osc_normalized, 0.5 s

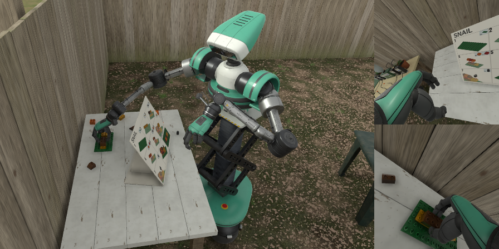R 663 -345 39, 0 0 -100, 85 -52 0, 31, tips 14 22 124, 23 68 125, 6 69 125, -10 43 56, -22 41 51. L 463 192 264, 0 0 -100, -100 0 0, 53, tips 15 -13 124, 24 -81 126, 6 -81 125, -10 -40 66, -21 -39 60. Base. Camera 1129 892 1001, -55 -62 -55, -77 63 5

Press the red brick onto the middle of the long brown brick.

[-0.152, -0.599, 0.144, 0.001, -0.005, -0.451, -0.12, 0.006, -0.061, 0.000, 0.007, 0.077, 0.001, 0.003, 0.075, 0.003, 0.001, -0.009, 0.036, 0.004, -0.013, 0.040, 0.000, 0.000, 0.000, 0.000, 0.000, 0.000, -0.09, 0.000, 0.000, 0.000, 0.000, 0.000, 0.000, 0.000, 0.000, 0.000, 0.000, 0.000, 0.000, 0.000, 0.000, 0.000, 0.000, 0.000, 0.000]
